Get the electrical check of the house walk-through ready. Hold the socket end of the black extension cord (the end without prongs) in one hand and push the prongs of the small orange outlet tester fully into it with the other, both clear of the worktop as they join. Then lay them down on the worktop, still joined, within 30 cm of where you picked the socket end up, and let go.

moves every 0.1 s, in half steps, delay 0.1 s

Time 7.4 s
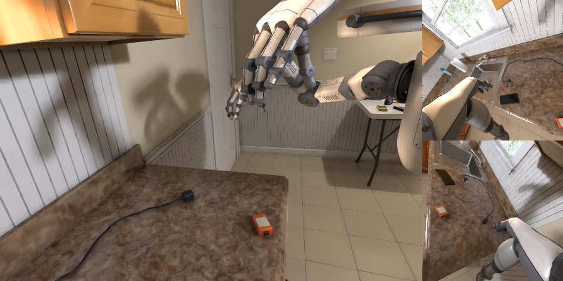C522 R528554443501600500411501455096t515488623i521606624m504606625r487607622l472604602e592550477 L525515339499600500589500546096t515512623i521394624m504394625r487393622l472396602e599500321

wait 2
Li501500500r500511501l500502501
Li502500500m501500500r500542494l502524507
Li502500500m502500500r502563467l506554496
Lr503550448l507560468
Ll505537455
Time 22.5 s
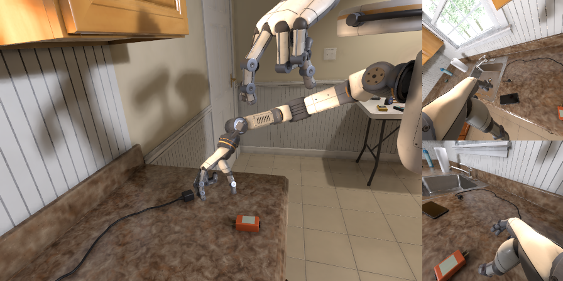C522 R497602400511584448402499478078t516500625i524593626m507593626r490540566l478539559e575560462 L525515339499600500589500546096t515512623i523394624m506394625r490460566l479461560e599500321

R481500521496538499500
R482500522496536499500
R483500520498536499500
R483500520498538499500
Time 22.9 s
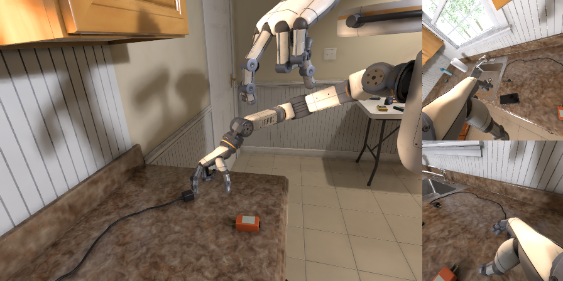C522 R492602405494583445400500509078t516500625i524593626m507593626r490540566l478539559e577559465 L525515339499600500589500546096t515512623i523394624m506394625r490460566l479461560e599500321

R481500519496538501500
R481500521496538501500
R482500522498538499500e501518490
R483500520498538499500
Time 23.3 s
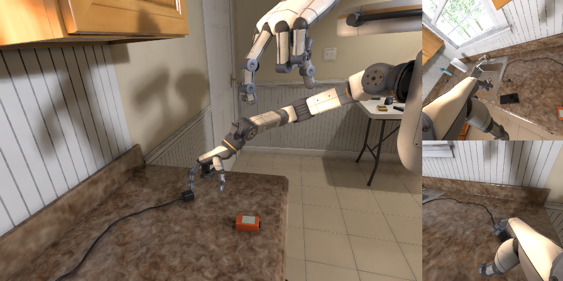C522 R488601409480582446406500534078t516500625i524593626m507593626r490540566l478539559e578562464 L525515339499600500589500546096t515512623i523394624m506394625r490460566l479461560e599500321

R482500517497536501500
R481500519497536501500
R481500519497538501500
R481500519499538502500
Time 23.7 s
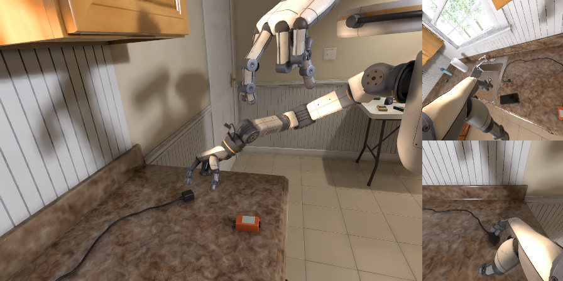C522 R483601414464581453421500561078t516500625i524593626m507593626r490540566l478539559e577568458 L525515339499600500589500546096t515512623i523394624m506394625r490460566l479461560e599500321

R481500519499536502500
R482500517497536501500
R482500517497536501500
R482500517497536501500
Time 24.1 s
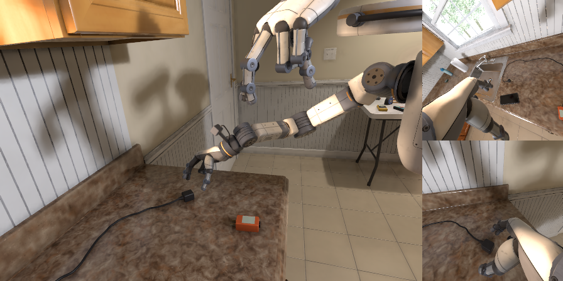C522 R478601418451580464441500580078t516500625i524593626m507593626r490540566l478539559e575573451 L525515339499600500589500546096t515512623i523394624m506394625r490460566l479461560e599500321

R485500514499530502500
R491502510499522502500
R494500506500514500500
R497500503
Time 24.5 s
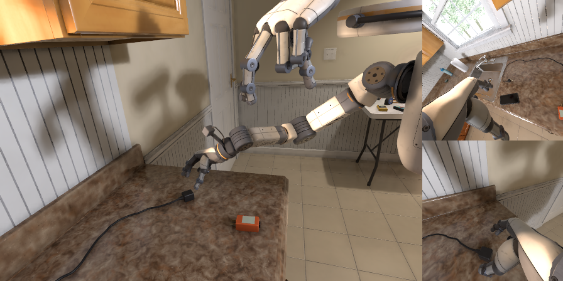C522 R476601421445579473456500590078t516500625i524593626m507593626r490540566l478539559e572574445 L525515339499600500589500546096t515512623i523394624m506394625r490460566l479461560e599500321

R498500499500502500500
hold
R500500500
hold
Rt499505500i500495500m500494500
R500502500t499511500i500489500m500488500
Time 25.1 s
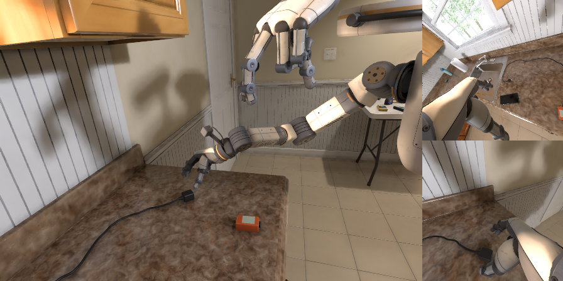C522 R475601421445579474457500590078t516500625i524593626m507593626r490540566l478539559e572575444 L525515339499600500589500546096t515512623i523394624m506394625r490460566l479461560e599500321

R499508497t500511500i500489500m500489500
R497522495500498500500t500502500i500499500m500499500
R494534492t501512499i499495500m500494499r500500498l501500498e501504496
R492540491500498500500t500501500i500498500m500498500r500499500l501500500
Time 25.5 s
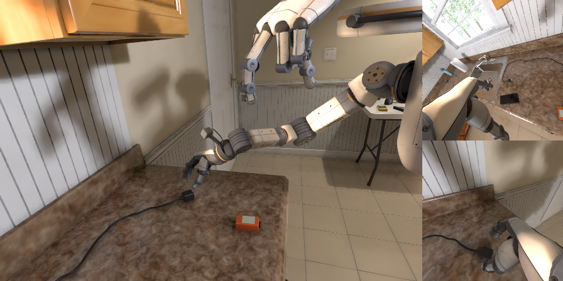C522 R475604420445579473456500590059t515510625i524584626m507583626r490540566l478539559e572575443 L525515339499600500589500546096t515512623i523394624m506394625r490460566l479461560e599500321

R490538493t501512499i499492500m500492499r500500499l500500499
R490534493t500498500i500499500m500501500r500500501l500500501
R491528495
R494518498
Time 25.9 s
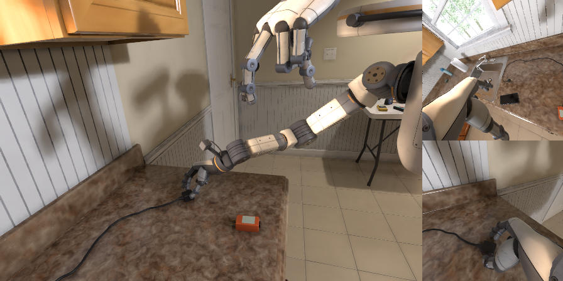C522 R473611419445579473456500590045t516519624i523578626m507577625r490540565l479539559e572576441 L525515339499600500589500546096t515512623i523394624m506394625r490460566l479461560e599500321

hold
R500502500
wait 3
Rt500505500i500495500m500495500
hold
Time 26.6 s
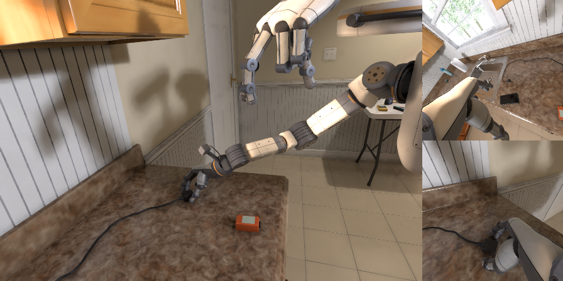C522 R472614419445579473456500590051t515514624i523580626m507580625r490540566l479539559e571577440 L525515339499600500589500546096t515512623i523394624m506394625r490460566l479461560e599500321

Rt500505500i500495500m500495500
Rt500504500i500494500m500495500
Rt500504500i500494500m500495500
Rt500504500i500494500m500495500
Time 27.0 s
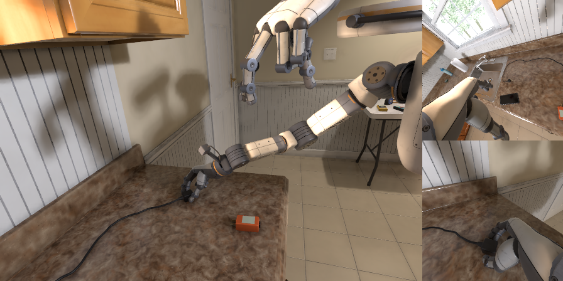C522 R472614419445579473456500590040t515520624i523573626m507574625r490540566l479539559e571577440 L525515339499600500589500546096t515512623i523394624m506394625r490460566l479461560e599500321

Rt500504500i500494500m500495500
Rt500504500i500494500m500495500
Rt499504500i500494500m500495500
Rt499500500i500499499m500495500
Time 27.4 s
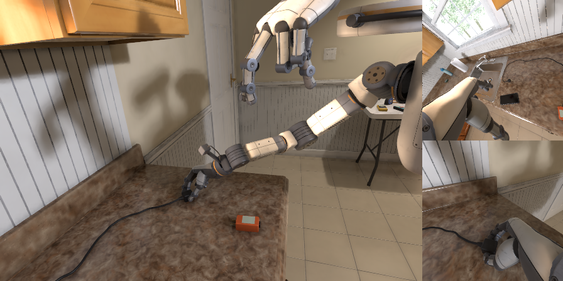C522 R472614419445579473456500590029t516524625i524566626m507568625r490540566l479539559e571577440 L525515339499600500589500546096t515512623i523394624m506394625r490460566l479461560e599500321

Rt500506499i500496499m500498499
Rt501518495i499491497m499494497r500500498l500500498
Rt503529491i498486496m499490495r500500497
Rt503531489i498484495m499487495r500500497l501500497
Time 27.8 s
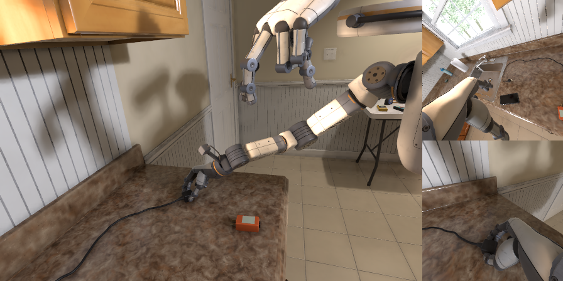C522 R472614419445579473456500590026t515524624i524565626m506565625r490540565l479539559e571577440 L525515339499600500589500546096t515512623i523394624m506394625r490460566l479461560e599500321

Ri498483494r500500497
R500498500r500500497l501501497
R502488501m500486494r500500497
R504476501r500500497l500500498
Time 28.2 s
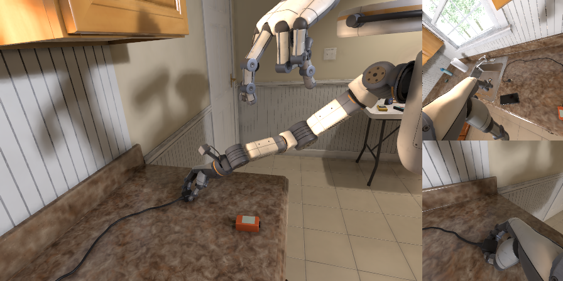C522 R473614419445579473456500590024t515526624i525564626m506565625r490540561l479540555e571577440 L525515339499600500589500546096t515512623i523394624m506394625r490460566l479461560e599500321

R516468501500502500500r500501497l500500498
R537468502500506500500
R563478501500508500500
R585488504500512500500t504530489r499501498l500501499e542510539
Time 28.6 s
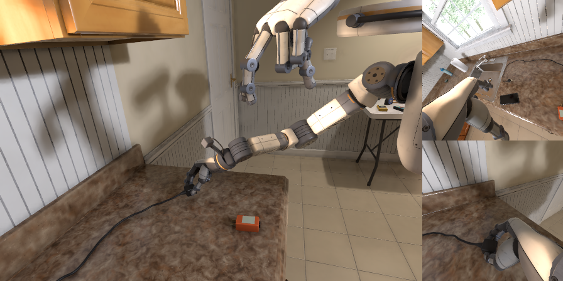C522 R477608419444579474457500590024t515526624i525564625m507565625r491541558l479540553e573577443 L525515339499600500589500546096t515512623i523394624m506394625r490460566l479461560e599500321

R599496505500514500500e548512541
R604500504500514500500e550514535
R604500504500514500500t505530489m498486494r500502499l500501499e552514529
R604500504500514500500e551512525
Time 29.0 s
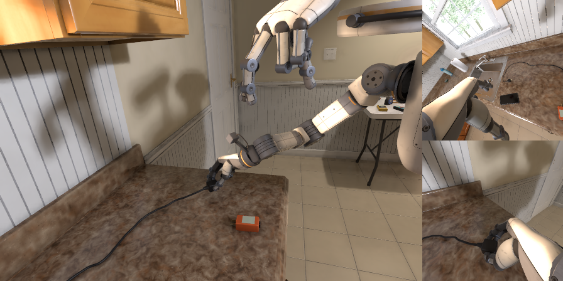C522 R497606420442579479466500594024t515526624i525564625m507565625r490542556l478541552e583580451 L525515339500600500589500546096t515512623i523394624m506394625r490460566l479461560e599500321

R597504504498514499500e547512517
R583510504498512499500e542512514
R560518503501508498500e534510507
R532528500501506498500e523508501
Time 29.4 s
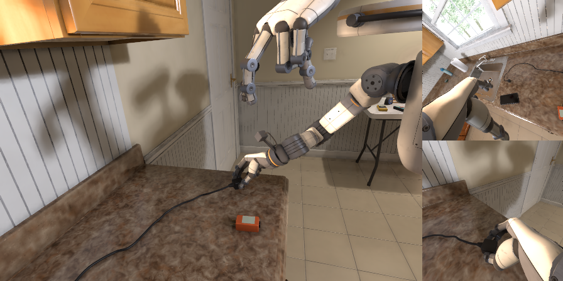C522 R519607420440579485476500597024t515526624i525564626m506565625r490543556l478542551e595583456 L525515339500600500589500546096t515512623i523394624m506394625r490460566l479461560e599500321

R513532500
R504530499
R500520500
R500510500
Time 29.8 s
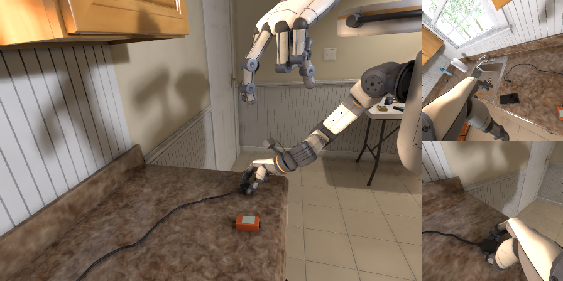C522 R522613420440579486478500597024t515526624i525564626m506565625r490543556l478542551e598584455 L525515339499600500589500546096t515512623i523394624m506394625r490460566l479461560e599500321

hold
hold
R500500500t502516496i498491498m500493498 Lt500495501i500508501m500505500
Rt499500500i500499500m500499500
Rt500498500i500502500m500502500 L499506504498506499500t500494501m500505500e504498495
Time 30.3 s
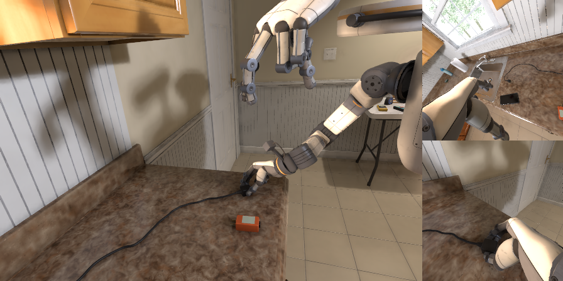C522 R522614420440579486478500597025t516526624i525565626m506565625r490543556l478542551e598584455 L525515339499600500589500546096t515511623i523397625m506395625r490460566l479461560e599500321

Rt500496500i500504500m500504500 L499516508496514499500t500496500m500505500e505500485
Rt500492499i500512499m500511499r500499502l500499501 L500524513496518501500t500490502i500504501r500500499l500500499e503504478
R500496500t500480499i499522499m500525499r500497503l501497503 L501530515494520500500t500499500i501500500r499500500l501500500e505504478
R500486500t500479500i499524500m499532498r500499505l501498505 L501532517494522498500t500501500r499500500e504502480
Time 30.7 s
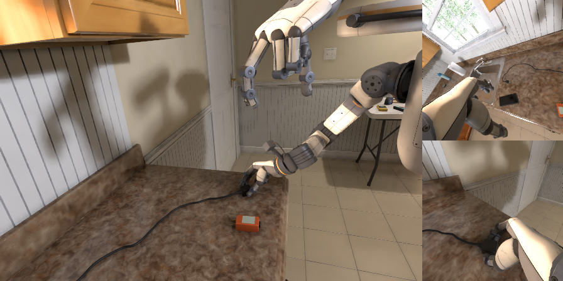C522 R522614420440579486478500597035t515520624i525570626m506570625r490543556l478541551e598584455 L525518340499600498592501538086t515503625i523403626m506402625r490460566l479461559e600500318

R500474500i499515500m500518500r500499503 L499530516494524498500r500500501e506500483
R500460500500496500500t500494500m500504501r500500502l500500502 L500530515494522500500e506502483
R500452500503492499500m500496501r500499505l500501503 L500530515494522500500e502508486
R497460501503484499500l500500504 L501530515494524498500
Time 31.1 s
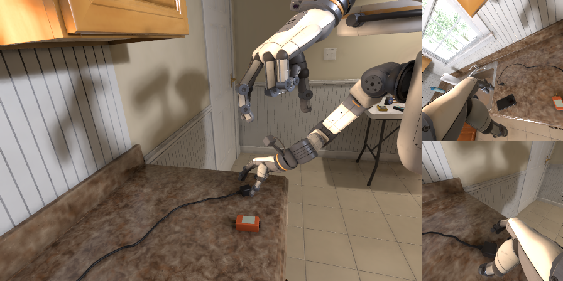C522 R522609420440579485477500597080t515500624i524593625m506597625r490541561l479539556e596583456 L525524343499600493597502522086t515504625i524403625m506402625r490460567l479461560e601500314

R497478501503474497500m500498500r500499503l500500502 L500530515494522498500r500500499
R497490503506468496500r500500502l500500501 L499530516494522500500
R497496503506466496500r500500501e509454549 L501530517494522500500
R497498501504464495500 L501530515494522500500
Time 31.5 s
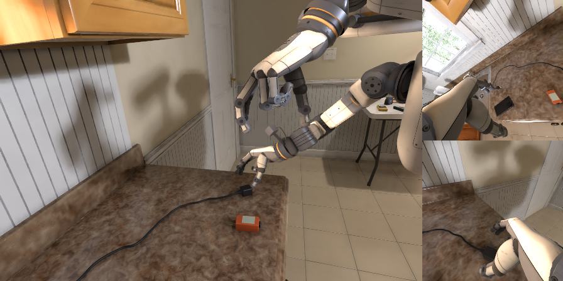C522 R521603421447581476457498590079t515500624i524593625m506593625r490540566l478539559e597575465 L525532347498599487600502503087t515504625i524403625m506402625r490460566l479461560e600504311

R497498501504462495500 L500530515494524500500
R497498501506464496500 L500530515492524498500
R497498501506464496500e507448536 L500530515492522498500
R496498501506464496500 L501532517494522500500
